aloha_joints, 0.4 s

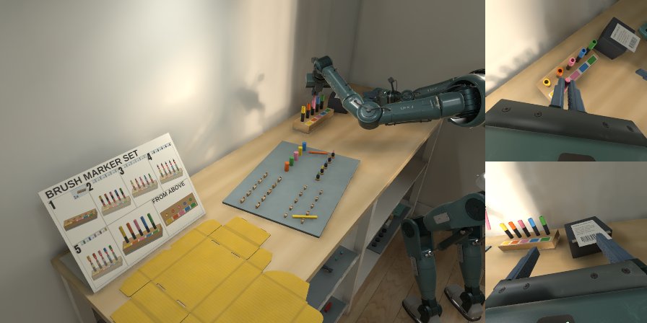R joints 80 -10 -115 47 -45 -16 -34, 654 210 108, 67 72 -18, 73 -68 0, 110. L joints 54 58 -19 67 71 -83 154, 586 519 193, 57 -18 -80, -30 -95 0, 9. Torso joints 351. Base. Camera -836 1264 795, 82 -23 -53, -27 -96 0
[0.944, 1.006, -0.331, 1.165, 1.240, -1.443, 2.687, 0.08, 1.392, -0.166, -2.006, 0.817, -0.780, -0.285, -0.591, 1.00, 0.351, 0.000, 0.000, 0.000]

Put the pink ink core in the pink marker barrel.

[0.812, 0.926, -0.181, 1.348, 1.010, -1.314, 3.001, 0.00, 1.389, -0.167, -2.004, 0.813, -0.787, -0.283, -0.587, 1.00, 0.352, 0.000, 0.000, 0.000]
